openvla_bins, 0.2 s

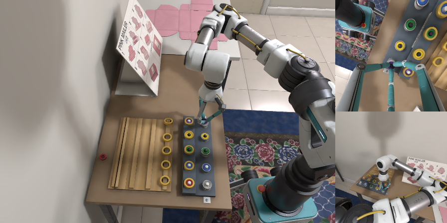R 150 31 1069, -2 62 79, -99 -12 7, 12, tips 0 -11 198, 12 6 199, -10 6 198. Camera 907, 2 -62 -79

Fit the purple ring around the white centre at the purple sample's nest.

128 129 130 128 128 128 0 128 128 128 128 128 128 128 128 128
